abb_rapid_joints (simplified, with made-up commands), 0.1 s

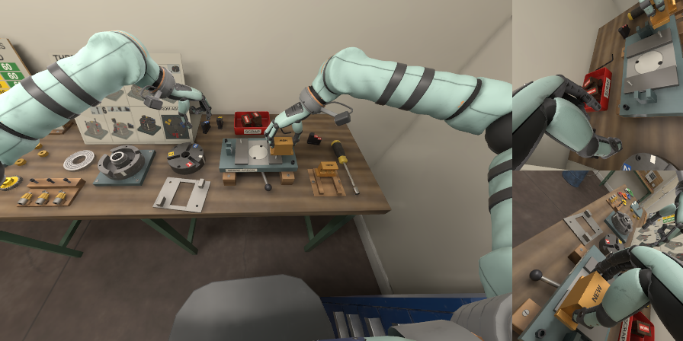R joints 89 66 -71 101 137 -69 -19, 492 -119 155, -1 -1 -100, 7 100 -1, 44, tips 13 10 105, 20 67 105, 5 67 105. L joints 82 56 -52 93 111 -79 22, 569 110 183, 0 0 -100, -59 81 0, 29, tips 12 -10 104, 12 -68 106, 5 -36 62. Torso joints 216. Base. Camera 157 -8 490, 59 -7 -80, -9 -100 1
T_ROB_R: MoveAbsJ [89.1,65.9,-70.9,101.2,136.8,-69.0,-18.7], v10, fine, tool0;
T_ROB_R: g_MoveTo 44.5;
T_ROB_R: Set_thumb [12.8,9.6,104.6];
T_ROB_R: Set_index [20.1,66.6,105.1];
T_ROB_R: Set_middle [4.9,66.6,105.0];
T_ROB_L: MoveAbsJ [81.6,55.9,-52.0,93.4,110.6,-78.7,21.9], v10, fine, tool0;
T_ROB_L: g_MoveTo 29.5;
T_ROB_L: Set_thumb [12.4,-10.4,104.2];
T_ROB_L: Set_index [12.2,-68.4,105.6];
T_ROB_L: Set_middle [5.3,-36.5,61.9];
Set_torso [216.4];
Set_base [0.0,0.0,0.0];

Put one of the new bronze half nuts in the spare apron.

T_ROB_R: MoveAbsJ [91.7,57.3,-71.7,94.7,134.0,-68.5,-16.0], v400, fine, tool0;
T_ROB_R: g_MoveTo 29.5;
T_ROB_R: Set_thumb [14.1,32.1,100.4];
T_ROB_R: Set_index [19.1,54.7,103.2];
T_ROB_R: Set_middle [4.6,54.8,102.0];
T_ROB_L: MoveAbsJ [81.5,55.9,-51.9,93.5,110.6,-78.7,21.9], v10, fine, tool0;
T_ROB_L: g_MoveTo 29.2;
T_ROB_L: Set_thumb [12.5,-10.2,104.2];
T_ROB_L: Set_index [12.2,-68.6,105.6];
T_ROB_L: Set_middle [5.3,-36.3,61.4];
Set_base [-0.1,0.2,0.0];
